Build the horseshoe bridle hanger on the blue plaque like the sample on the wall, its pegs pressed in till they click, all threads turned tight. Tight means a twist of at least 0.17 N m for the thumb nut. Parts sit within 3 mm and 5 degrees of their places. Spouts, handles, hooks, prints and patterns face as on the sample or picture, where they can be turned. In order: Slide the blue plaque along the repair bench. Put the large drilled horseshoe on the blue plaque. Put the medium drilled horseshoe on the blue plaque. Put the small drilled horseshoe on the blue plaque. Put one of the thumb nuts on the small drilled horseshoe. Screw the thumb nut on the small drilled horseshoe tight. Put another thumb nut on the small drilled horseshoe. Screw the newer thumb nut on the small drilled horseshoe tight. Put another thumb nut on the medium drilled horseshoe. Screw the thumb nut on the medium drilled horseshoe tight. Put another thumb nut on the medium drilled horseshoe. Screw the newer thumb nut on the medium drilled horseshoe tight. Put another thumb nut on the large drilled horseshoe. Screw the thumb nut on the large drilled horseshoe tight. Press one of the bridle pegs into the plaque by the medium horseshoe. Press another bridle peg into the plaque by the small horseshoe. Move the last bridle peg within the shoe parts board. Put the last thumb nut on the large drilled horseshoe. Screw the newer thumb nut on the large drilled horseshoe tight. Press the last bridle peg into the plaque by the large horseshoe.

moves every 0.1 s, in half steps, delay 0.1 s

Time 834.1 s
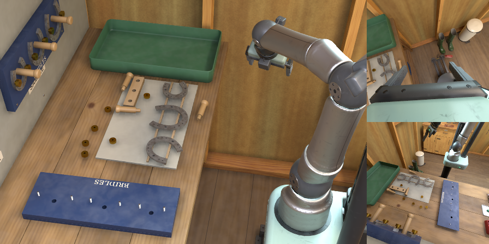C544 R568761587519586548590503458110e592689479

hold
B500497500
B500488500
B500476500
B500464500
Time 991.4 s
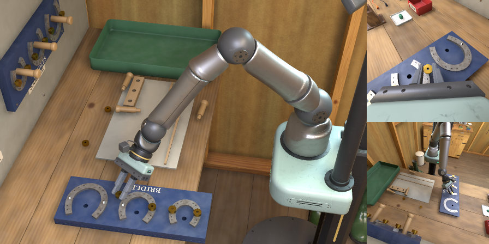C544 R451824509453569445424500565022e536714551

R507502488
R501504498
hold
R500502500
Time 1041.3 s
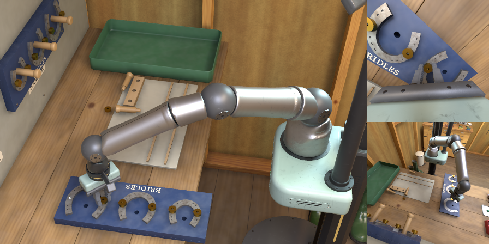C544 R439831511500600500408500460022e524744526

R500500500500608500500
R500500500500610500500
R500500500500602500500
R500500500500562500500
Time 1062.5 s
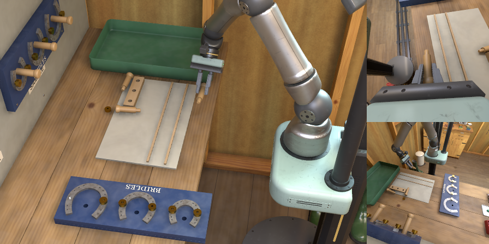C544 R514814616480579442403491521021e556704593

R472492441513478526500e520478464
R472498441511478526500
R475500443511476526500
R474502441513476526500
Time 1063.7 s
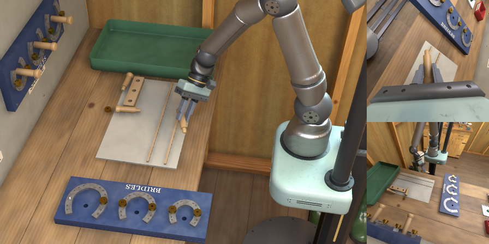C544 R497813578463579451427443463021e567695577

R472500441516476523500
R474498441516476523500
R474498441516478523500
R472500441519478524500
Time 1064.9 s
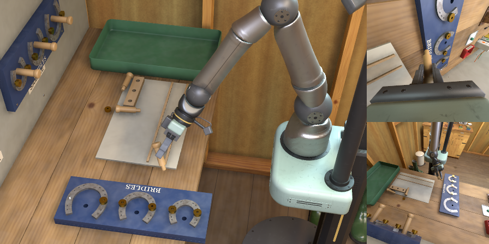C544 R479812538446575461492449414021e563696565

R472500441524478521500
R472498441524478521500
R472498441523480519500
R474498441523480519500
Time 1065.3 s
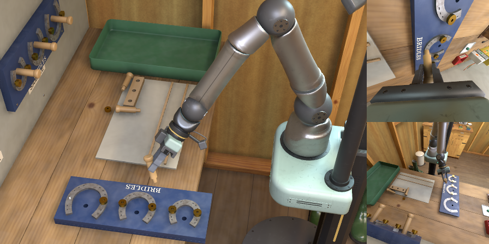C544 R473812524441572464514465407021e561698554

R474498441524480521500
R472500441524480521500
R473504443523480519500e502524419
R476514446521480517500e505532408
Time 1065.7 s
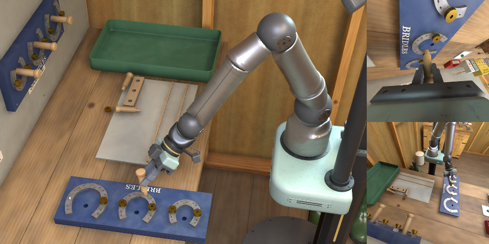C544 R467812511436569468532486406021e560702538

R479524452519484516500e504540404
R487528472511492510500e500534428
R496524491503496503500e497524455
R500516500
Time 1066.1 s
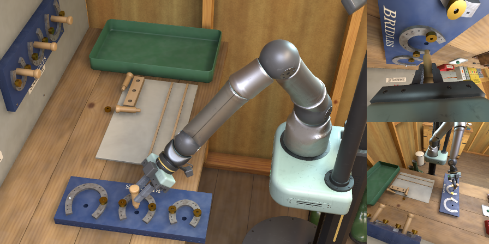C544 R463818502433567469542500409021e560709522

R502510499500500500500
R501506502e505508486
Re506508484
hold
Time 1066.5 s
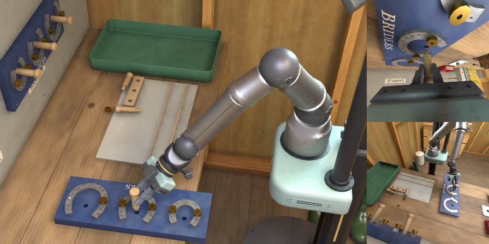C544 R464820503433567469542500409021e561711519

hold
hold
hold
R500506500
R502512499499500502500
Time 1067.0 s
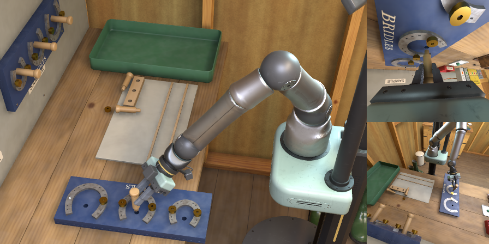C544 R464820503433567469542500409021e561711519

R501512498
R499510498
R500508500
R500510500
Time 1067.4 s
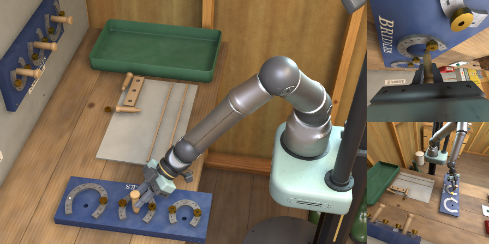C544 R464823502432566468542500409021e560713516

R500512500
R500512500
R500510500
hold
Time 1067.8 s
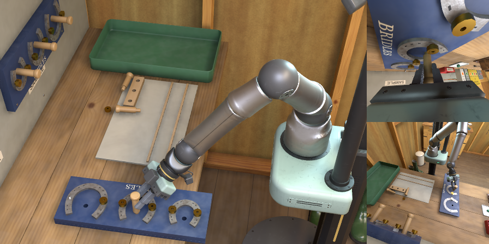C544 R464825502432566468542500409021e559715515

hold
R500502500
hold
R500506500
R500512500
R499514498
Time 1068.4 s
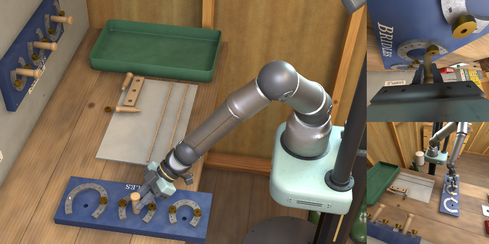C544 R464825502432566468542500409021e559715514

R498516499
R498518499
R498518499
R495516497
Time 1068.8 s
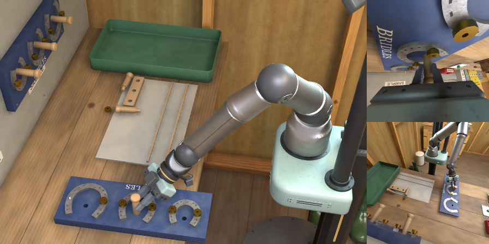C544 R464826502432566468542500409021e558717513

R495518497
hold
hold
R499510498
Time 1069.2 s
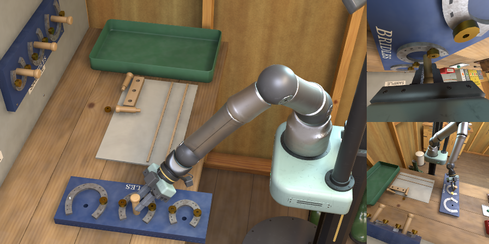C544 R464826502431565468542500409021e558717512

R500502500
R502500501
hold
hold
R502500499501500498516
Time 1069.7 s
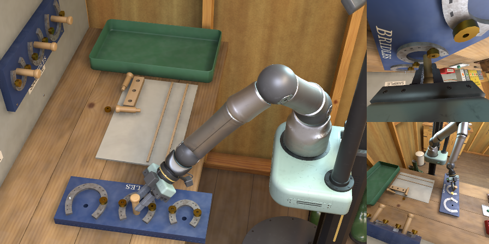C544 R464826502431565468542500409021e559717513

hold
hold
hold
hold
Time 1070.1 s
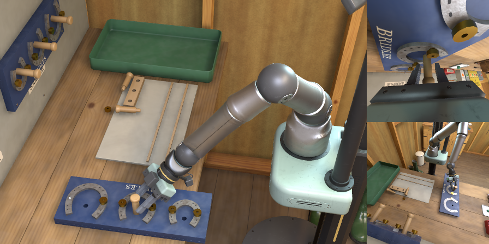C544 R464826502432566468542500409037e559716513

hold
R508492506e503488512
R518482512498502501503e513476519
R528470528495506497500
R531466541490514494506
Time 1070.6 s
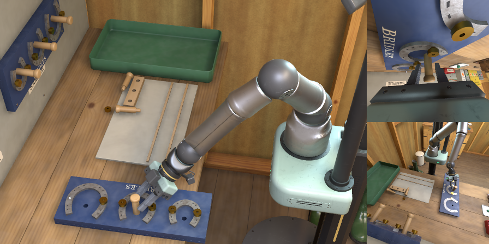C544 R467824504432566469541499409040e561711518

R519474555483522492500
R503490557479526491505
R492498558479528491500
R491498554479530491506
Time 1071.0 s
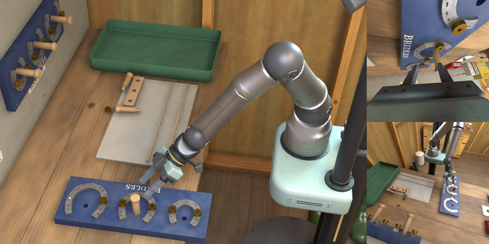C544 R469819517431566472524484404051e561706526

R491500554479530489500
R490502556479528489505
R490500556479528489500
R491500554479530491506
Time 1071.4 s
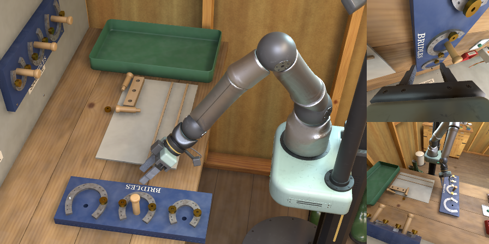C544 R467819529430568476500467406062e558704534

R491502554477530492500
R492502556477528492506e483494546
R490500558479528491500
R490500556479530491506
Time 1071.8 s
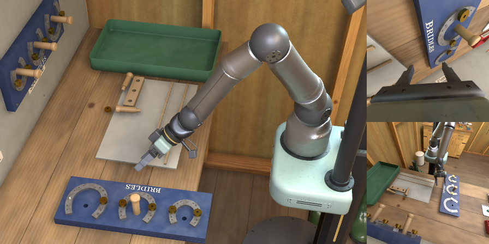C544 R465819543430569481474451417074e554703543

R489500554478530493500
R490500556478530495505
R490500556478530495500
R489500554478530495506
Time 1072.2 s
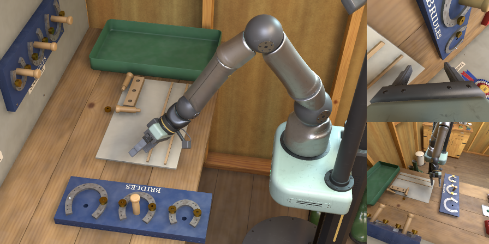C544 R463819554430570485456441433085e552703550

R490500556478530495500
R492500556478530495506
R491500554478530495500
R489500554478530495505
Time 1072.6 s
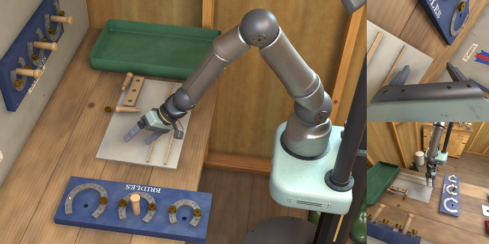C544 R460819567429570490440433456097e550703558

R490500556478530495500
R492502556478530495503e495502545
R492500556479528497500
R490500556479530499500
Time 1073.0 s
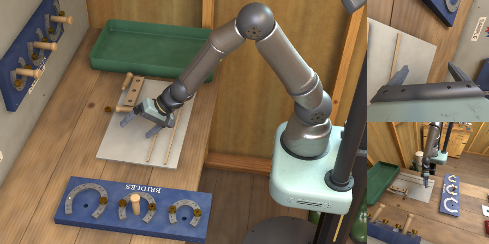C544 R458819579430571494430430483105e548704567

R489500554477530500500
R490500556477530500500
R490500558479530499500
R489500554479530499500
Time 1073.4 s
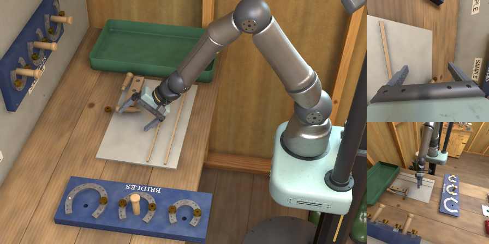C544 R456819592430571498429430512105e547705575

R492500556478530502500
R492500556478530502500
R491500554478530502500
R489500554480530501500
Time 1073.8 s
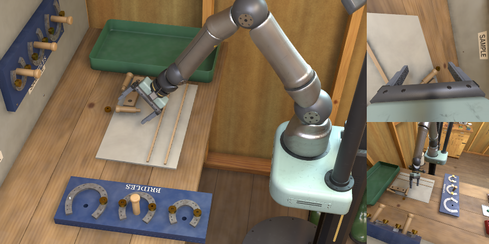C544 R454819604429571503436435540105e547707583

R490500556480530501500e503508545
R490500556478530502500
R492500558478530502500
R491498554478530504500
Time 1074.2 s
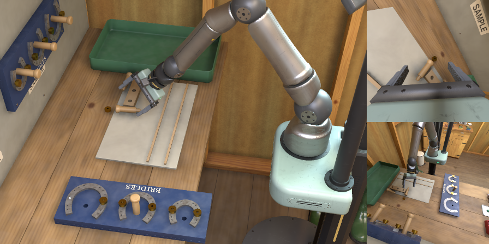C544 R451819617430571507449443565105e547709594

R490500556479530506500
R490500556479530506500
R490500556479530506500
R490500556479530506500
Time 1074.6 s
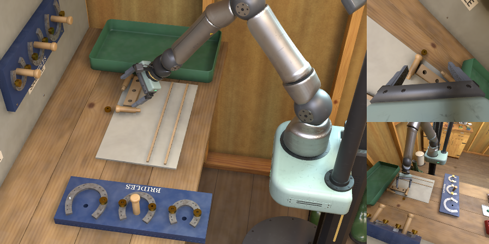C544 R449819630430570512468454583105e548712602

R490498556477530506500
R491498554477530506500
R491500554479530507500
R491500554479530507500
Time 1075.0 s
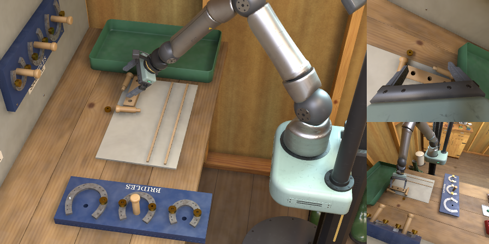C544 R447819642430569516491470595105e550716611

R490500556479530506500
R492504558479530506500
R491510552479528507500
R492516548481526507500
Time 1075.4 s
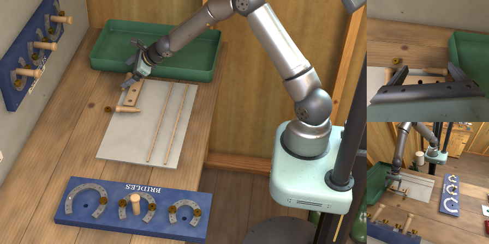C544 R445820654431569520515486598105e550722619

R496524532488516503500
R497524513496506501500
R499516504
R500510500
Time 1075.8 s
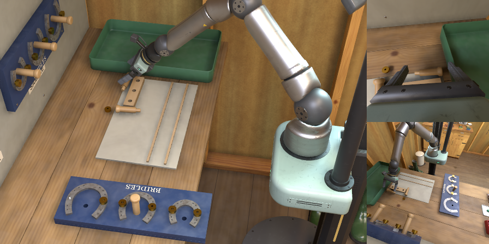C544 R444825660431569522525494597105e548726621

hold
hold
hold
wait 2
R500512500500502500500
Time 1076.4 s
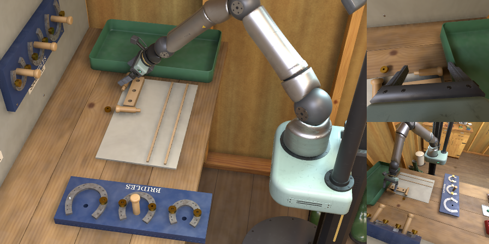C544 R444825660431569522525494597105e548726621

R500524500
R500536500
R502540501502500499500
R500534500
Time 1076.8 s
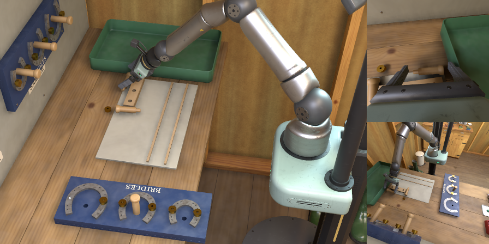C544 R444831661432569523526494596105e543729619

R499522498
R501508502
hold
R500500500
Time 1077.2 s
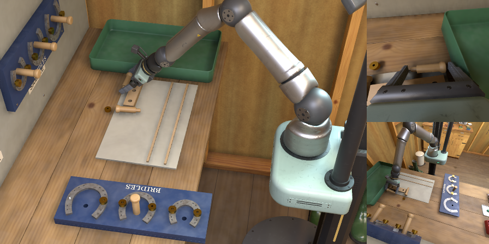C544 R444835660432569523526493596105e541731619

R500500500500500500460
R500500500500500500460
R500500500500500500460
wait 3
R500500500500500500460
